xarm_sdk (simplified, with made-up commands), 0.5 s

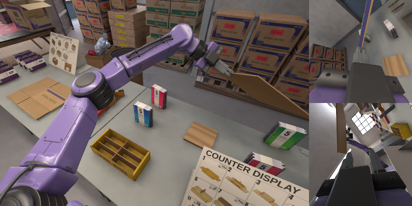R 539 -279 318, 22 97 7, -44 17 -88, 46. L 665 1 420, 17 -85 -49, -60 31 -74, 2. Base. Head 26 43. Camera 125 37 699, 66 32 -68, 44 -90 0
right.set_servo_cartesian([539.1, -278.6, 317.7, -85.4, 27.7, -10.7])
right.set_gripper_position(419)
left.set_servo_cartesian([665.3, 1.3, 420.0, -123.8, -27.2, -151.7])
left.set_gripper_position(17)
base.move(0.0, 0.0, 0.0)
head.move(26.1, 42.6)

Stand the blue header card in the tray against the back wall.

right.set_servo_cartesian([558.2, -272.1, 338.8, -70.3, 37.2, -5.2])
left.set_servo_cartesian([659.8, 14.8, 414.4, -123.7, -25.4, -158.9])
left.set_gripper_position(9)
